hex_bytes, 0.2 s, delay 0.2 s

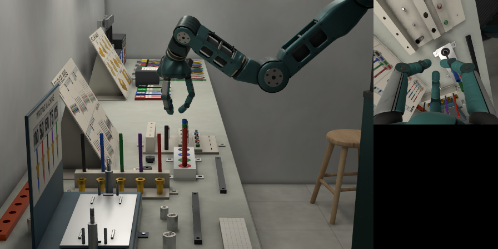R -33 412 1768, 0 100 0, 53 0 -85, 23, tips 0 -20 152, 17 10 152, -17 10 153. Base. Camera 564, 0 25 97, 100 -1 0

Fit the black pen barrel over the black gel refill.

82972E8D5800800800D7F800800800800800800800800800800800800
